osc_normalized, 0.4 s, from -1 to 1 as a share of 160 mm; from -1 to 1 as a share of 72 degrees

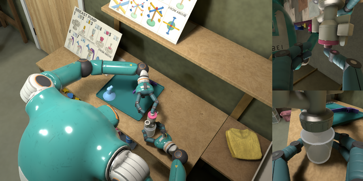R 362 -107 43, 28 91 -31, 96 -30 0, 55, tips 0 -36 145, 12 36 146, -12 37 146. L 354 -81 195, -69 -70 -19, 71 -70 3, 26, tips 0 22 145, 12 -21 147, -12 -21 147. Base. Camera -212 -392 1176, 51 35 -79, 62 -78 6

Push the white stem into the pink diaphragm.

[0.000, 0.000, 0.000, 0.000, 0.000, 0.000, 0.36, 0.000, 0.000, 0.000, 0.000, 0.000, 0.000, 0.000, 0.000, 0.000, 0.003, -0.004, -0.022, 0.000, 0.000, 0.000, 0.57, 0.000, 0.000, 0.000, 0.000, 0.000, 0.000, 0.000, 0.000, 0.000, 0.000, 0.000, 0.000]
